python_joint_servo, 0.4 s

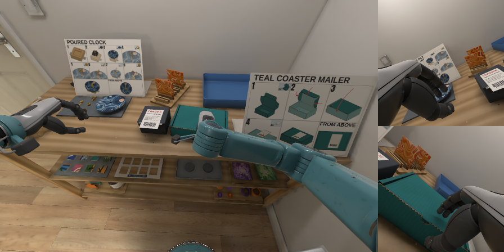R joints 59 26 -66 122 0 -109 82, 525 -116 81, 31 -5 -95, 89 -33 31, 52, tips 15 14 124, 21 79 126, 4 82 125. L joints 70 83 -59 138 38 -49 75, 506 261 196, 39 -27 -88, -91 0 -41, 24, tips 16 -27 124, 22 -66 125, 4 -66 125. Torso joints 231. Base. Camera 179 -12 485, 68 -10 -73, -14 -99 0
right.servo_j([1.036, 0.445, -1.155, 2.136, -0.008, -1.909, 1.434])
right.gripper.move(0.052)
right.move_thumb(0.015, 0.014, 0.124)
right.move_index(0.021, 0.079, 0.126)
right.move_middle(0.004, 0.082, 0.125)
left.servo_j([1.227, 1.451, -1.035, 2.413, 0.665, -0.850, 1.308])
left.gripper.move(0.024)
left.move_thumb(0.016, -0.027, 0.124)
left.move_index(0.022, -0.066, 0.125)
left.move_middle(0.004, -0.066, 0.125)
torso.move(0.231)
base.move(0.000, 0.000, 0.000)

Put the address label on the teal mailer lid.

right.servo_j([1.117, 0.537, -1.030, 2.266, 0.197, -1.911, 1.291])
right.gripper.move(0.038)
right.move_thumb(0.015, 0.019, 0.124)
right.move_index(0.021, 0.072, 0.126)
right.move_middle(0.004, 0.073, 0.125)
left.servo_j([1.231, 1.451, -1.033, 2.415, 0.669, -0.853, 1.307])
left.move_thumb(0.015, -0.026, 0.124)
torso.move(0.230)
